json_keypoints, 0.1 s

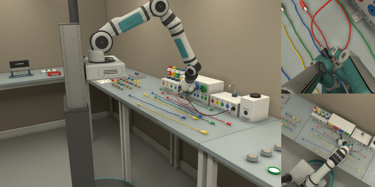R 588 114 69, 1 57 -82, 22 -80 -56, 21, tips 0 31 91, 13 -3 150, -3 -9 127, 7 -13 110, -13 -4 150. Base. Camera -124 -1477 578, 25 93 -27, 96 -27 -3
{"arm": {"points": [587.2, 45.1, 167.4, 583.5, 130.2, 80.4, 592.4, 97.5, 57.6], "thumb": [0.0, 30.6, 91.4], "index": [13.0, -3.1, 149.7], "middle": [-3.3, -9.5, 127.1], "ring": [7.4, -12.5, 109.6], "little": [-13.2, -3.9, 149.7]}, "base": [0.0, 0.0, 0.000]}

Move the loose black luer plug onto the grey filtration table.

{"arm": {"points": [578.3, 25.6, 191.5, 561.3, 102.8, 98.4, 582.4, 68.5, 77.2], "thumb": [0.0, 27.9, 99.3], "index": [8.6, -3.1, 147.6], "middle": [-9.3, -13.8, 118.2], "ring": [10.5, -14.6, 100.5], "little": [-7.7, -2.1, 147.0]}, "base": [-0.1, 0.0, 0.000]}
